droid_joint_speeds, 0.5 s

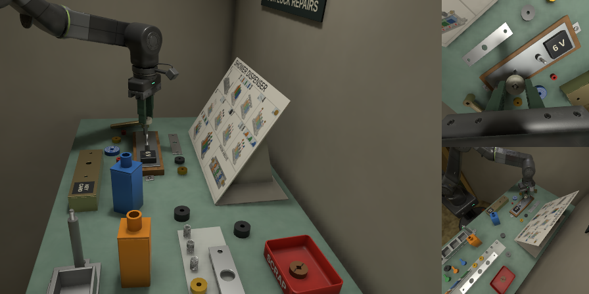R joints -39 49 54 0 77 69, 595 347 107, 0 0 -100, -51 -86 0, 32. Torso joints 409. Camera 551 -613 498, 25 86 -45, 97 -24 8

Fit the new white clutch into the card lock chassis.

[0.00, 0.11, 0.12, 0.00, -0.23, 0.00, 1.00, 0.000]
